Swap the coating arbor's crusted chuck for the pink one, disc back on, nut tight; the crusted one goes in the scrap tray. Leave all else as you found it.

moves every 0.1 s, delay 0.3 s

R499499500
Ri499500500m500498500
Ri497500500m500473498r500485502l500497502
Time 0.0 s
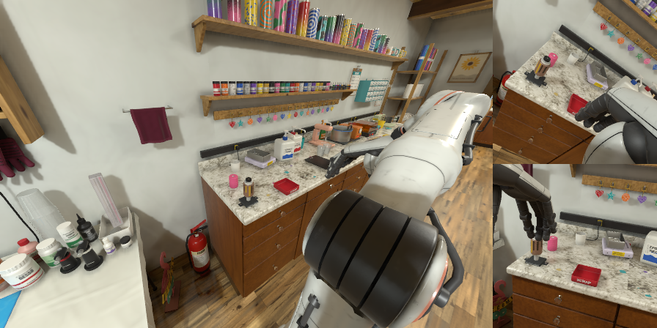C526 R589577368500600501455500589136t521485675i530648677m506649678r482650673l460647646e529538279

Ri494500500m501437479r501441491l502469509
Ri493500499m502423446r502417458l509424494
Rm503446439r503431425l510415454
Rm502478458r502469435l506447436
Rm501496484l501487452
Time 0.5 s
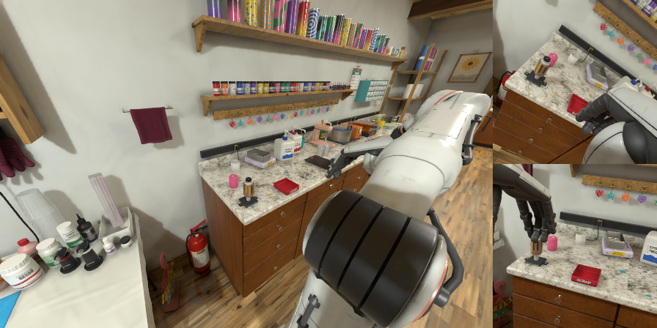C526 R588577368500600501455500589118t521484675i525648677m506599665r483606670l462625654e530538279

Rm500499491r501500492l500501479
Ri500501500r501501497l501501493
R495501502t500506501i500496500l501500496
R488503506500501500500t500511501i500490500
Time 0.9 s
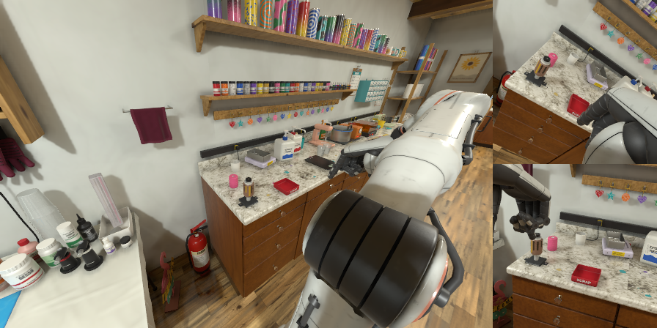C526 R588577368500600501455500589097t521484675i522643678m509562611r485556596l469555591e529538279

R479505511500502500500t500513501i500488500m500500499
R471507515500502500500t500513500i500489499
R464508519500503499500t500512500i500488500
R459509522501504499500t500512500i500488500
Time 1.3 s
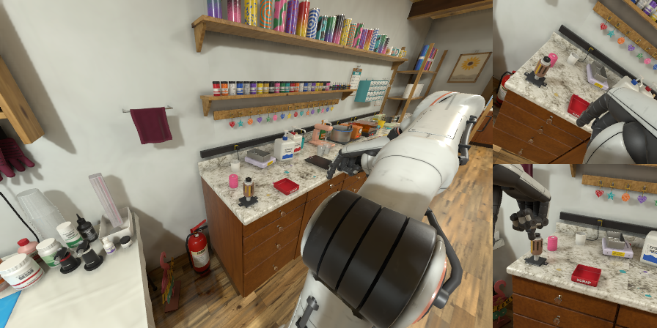C526 R585578370500600500456500590084t522493676i522635678m508561606r486557594l470555585e527538277

R457510524501504500500t500513500i500487500
R457511524501504500500t500512500i500488500
R457511524501503500500t500511500i500488500
R456510524502503500500t500510500i500489500
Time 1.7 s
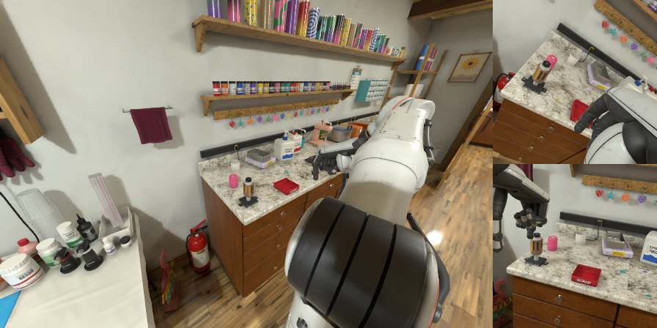C526 R569582379501600500461501592060t522509677i522619678m509562605r486557594l470555585e521537273

R456510524502504500500t500510500i500495500
R457511523501504501500t500510500i500496500
R456511524501504501500t500503499i500494499m500500499l501501499
R456511525502504500500t501515497i501480496m500500496r500500497l501501497
